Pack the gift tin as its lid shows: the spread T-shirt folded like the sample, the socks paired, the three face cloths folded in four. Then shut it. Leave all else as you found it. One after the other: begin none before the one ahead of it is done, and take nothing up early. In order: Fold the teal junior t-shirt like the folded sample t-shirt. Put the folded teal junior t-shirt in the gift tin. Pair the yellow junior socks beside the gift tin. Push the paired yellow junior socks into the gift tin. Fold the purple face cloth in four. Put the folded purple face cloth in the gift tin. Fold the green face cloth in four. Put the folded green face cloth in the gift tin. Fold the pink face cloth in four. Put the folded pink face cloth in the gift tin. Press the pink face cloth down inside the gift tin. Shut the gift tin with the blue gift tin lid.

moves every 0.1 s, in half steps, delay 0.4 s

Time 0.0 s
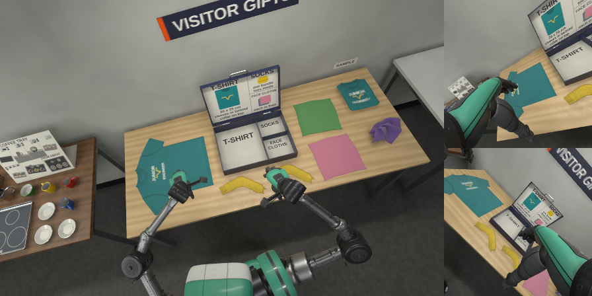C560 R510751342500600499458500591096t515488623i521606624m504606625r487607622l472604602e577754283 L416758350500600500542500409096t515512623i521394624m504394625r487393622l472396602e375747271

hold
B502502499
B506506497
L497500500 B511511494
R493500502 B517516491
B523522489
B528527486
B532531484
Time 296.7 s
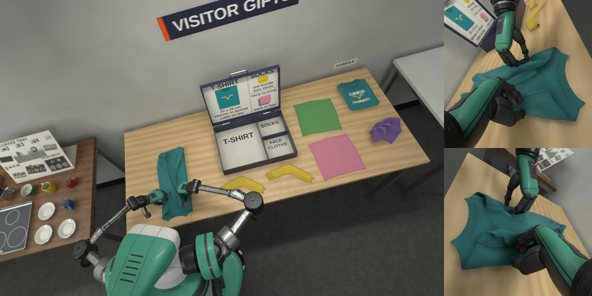C560 R385857369500600500405500530015t515532624i521562625m504562625r487563621l473564609e489799337 L348858361501600500426501432015t515468624i521438625m504438626r488437621l473436609e269812288

R505504475 L505502475i500501500
R506504474 L506502477
R506504474 L506502477m500500499
R505504475t500499500 L505502475
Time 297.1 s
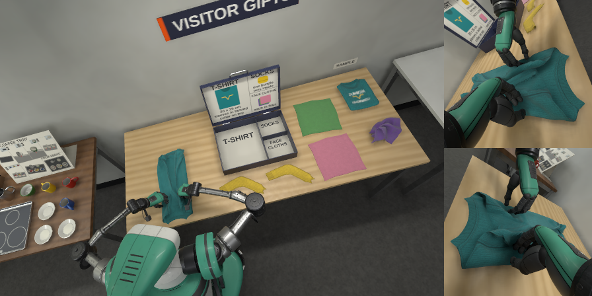C560 R386857365500600500405500530015t515532625i521562625m504562626r487563621l473564609e491799336 L349858356500600500426501432015t515468624i521438625m504438626r488437621l473436609e268812285

R506504477 L505502475
R508504475m501500500e509494492 L505502475i500499500m499499500
R506504474 L505502475
R506502474t501499500 L506502477m500499501
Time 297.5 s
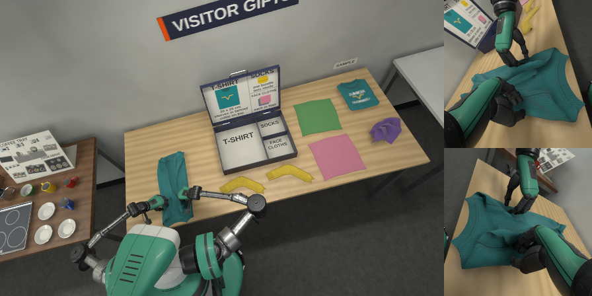C560 R387857360500600501405499530015t515532625i521562625m504562626r487563621l473564609e493799334 L350858352500600500426501432015t515468624i521439625m504439625r488437621l473436609e267812283

R506504474 L506502477e496492492
R505504475 L505502475t501500501
R505502475 L505502475
R505504475t500499500m499500500 L505502475
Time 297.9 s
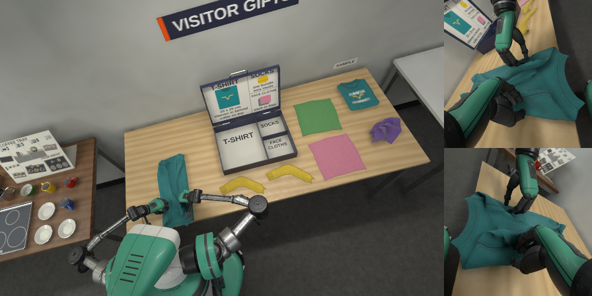C560 R388857355500600501405499530015t515532625i521562625m505562625r487563621l473564609e494798332 L352858347501600500426501432015t515468624i521438625m503438625r488437621l473436609e266812280

R506504477t500499499 L505502475
R505504478 L505502478t500501500
R505502481 L504502483
R504502485r500498500l500498500 L503502487i500500501m500500501
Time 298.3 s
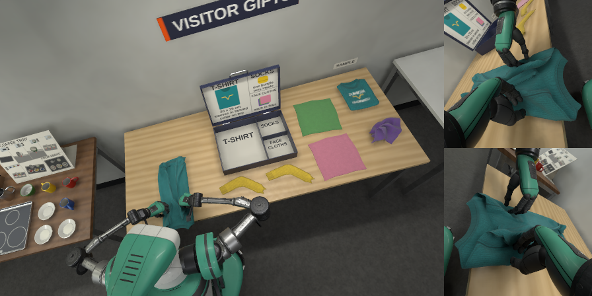C560 R389857350499600501405499530015t515532625i521562625m504562625r487563621l473564609e496798330 L353857342501600501426501432015t515468625i521438625m504438625r488437621l473436609e265810278

R503504490t500504499i500497499m500499499r500494500l500494500 L503502490
R502504494t501509498i500495498m500497499 Lm500501500
Rt501512497i500494498
R501502498i500495499
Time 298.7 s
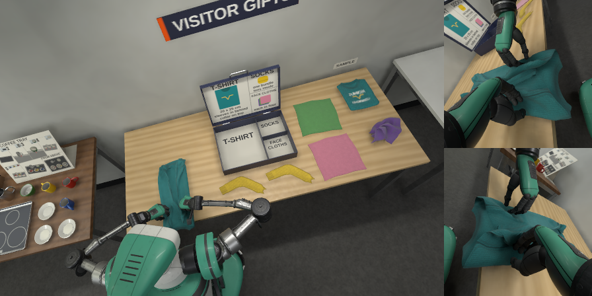C560 R390857347499600500405499530016t515531624i521562625m504562625r487562621l473564609e497799329 L353857339501600500426501432015t515468625i521438626m504438626r488437621l473436609e264810276

Rm501499500
Rt500500501i500499500r500499500l500499500 Lt500501499i500500499m501500500
Rt500497501i500501500r500498500
Rt500496502l500498500
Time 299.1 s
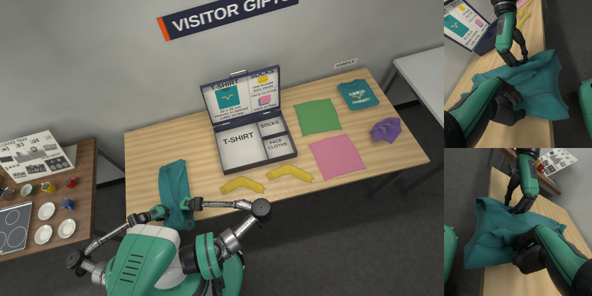C560 R390857346500600500405500530002t516541621i521556624m504559624r487557621l473558609e497799329 L354857338501600500426501432014t515468625i521438626m504438626r488437621l473436609e264810276

Rt500496502i500501501r500498500 Li500499500
Rt500496502i500501501 Lt500502500
Rt500496501m499500501 Lt500498500i500501500m499501500r500505500l500505500
Rr500499500l500499500 Lt501493499i500504499m499502499r500506500l500506500
R500502497i500501501 L500502497t501489497i500506498m500503498
R501502496 L499502494m500503499r500503500
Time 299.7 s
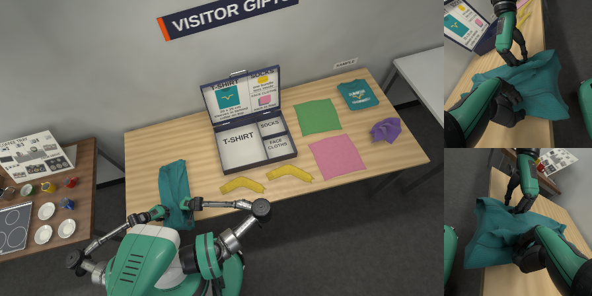C560 R390857346500600500405500530004t516538623i521557624m505558624r487554621l473556609e497799329 L354858338501600500426501432015t515469624i521438625m505439625r488437621l473436609e264810276

R502502491t500498501 L501502493t500497499i500502500r500502500l500501500
R503502490 L503500490t500502501i500500501m500500501
R503502487 L503500487t500503502i500499501l500501500
R503504484m500499500r500499500l500499500 L503500484t500503501r500501500l500502500
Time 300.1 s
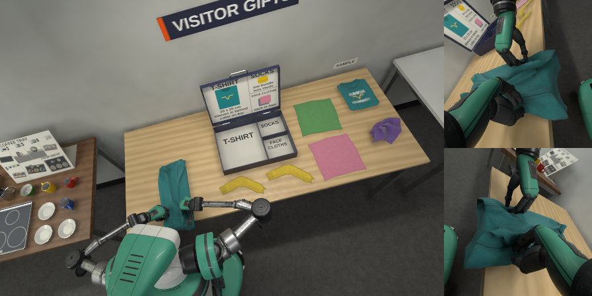C560 R390857346500600500405500530006t515536623i521557625m504558625r487553621l472555609e497799329 L354858338500600500426500432003t516460622i521443624m504441624r487443621l473442609e264810276

R503504484 L504502485t500502501m500501500r500502500
R503504487 L505502488t500502500
R502504491 L501502493t500502501
L501502496t500502501m500500501l500501500
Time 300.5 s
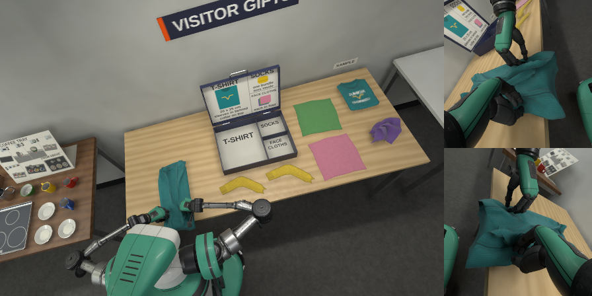C560 R390857343500600500405500530007t515536624i521557625m504558625r487553621l472555609e498799328 L354858335500600500426501432006t515463623i521442625m504442625r487444621l472443609e264810275

R501504498498500499500 Lt500502501i500499501
R501504498 Lr500501500
hold
Li500499500r500502500l500501500
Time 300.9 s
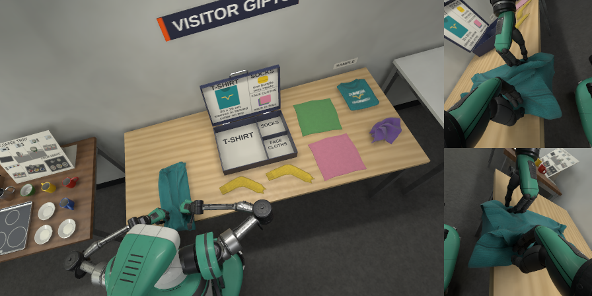C560 R391857342500600500405500530006t515536624i521557625m504558625r487553621l472554609e499799327 L355858333500600500426501432007t515465624i521442625m504443625r487446621l472444609e264810274

hold
R503498500500498500500r500501500l500501500 L498498499499502502500r500499500l500499500
R504490501500496500500t500496500i500504500m500503500r500506500l500506500 L496488499499504502500t500503500i500496500m500497500r500494500l500494501
R506480505502494501500t500494500i500507500m500506500r501508500l500509500 L492478504500508500500t500505500i500494500m500494500r500492500l501492500
R511470512500492503500t500495500r501508500l500507500 L485470508501510498500m500494500r500492500l500491500
R515468523499490504500r500507500l500507500 L476468516503508497500r500493500l500493500
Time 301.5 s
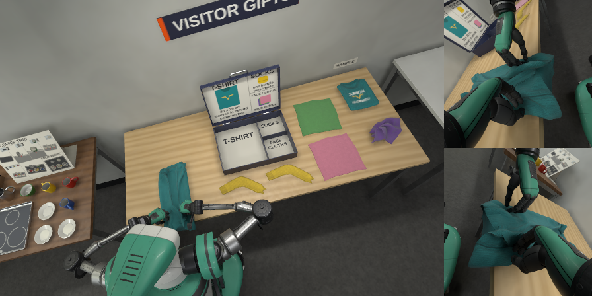C560 R391857342500600500404500529007t515536624i521557625m504558625r487553621l472555609e499799327 L355857333500600500426500433008t515465624i521442625m504443625r487447622l472445609e264810274

R519468534501492506500 L468468523504506495500
R516470540502494507500 L466470529504506495500
R514472543502494507500 L467474533504506495500
R511476543501494506500 L472476537504506495500
